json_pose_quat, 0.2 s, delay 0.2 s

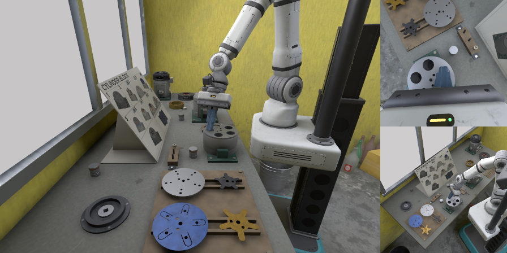R 314 303 87, 5 44 -90, 99 -11 0, 0. Base. Camera 179 928 369, 29 -87 -40, -95 -31 -1
{"arm": {"position": [0.314, 0.303, 0.087], "rotation": [0.151, -0.728, -0.648, -0.167], "gripper": 0.000}, "base": [0.000, 0.000, 0.000]}

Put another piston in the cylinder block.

{"arm": {"position": [0.303, 0.269, 0.116], "rotation": [0.132, -0.732, -0.652, -0.148]}}
